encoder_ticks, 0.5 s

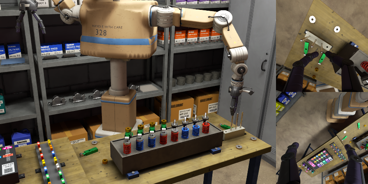R joints -12 146 31 111 -71 53 53, 311 -354 1363, 0 0 -100, 0 100 0, 126, tips 0 -74 146, 0 74 147. L joints 78 94 -127 76 -41 12 -119, 130 674 957, 0 0 -100, 97 -26 0, 18, tips 0 17 146, 0 -17 147. Torso joints 705. Base. Camera 1574 528 1582, -91 -23 -35, -25 97 0
1909,3711,2401,3309,1239,2646,2650,126,0,-74,146,0,74,147,2931,3123,604,2911,1576,2181,697,18,0,17,146,0,-17,147,705,0,0,2048

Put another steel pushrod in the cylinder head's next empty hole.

1910,3711,2401,3310,1239,2646,2650,126,0,-74,146,0,74,147,2903,3089,568,2890,1636,2200,730,18,0,17,146,0,-17,147,705,0,0,2048
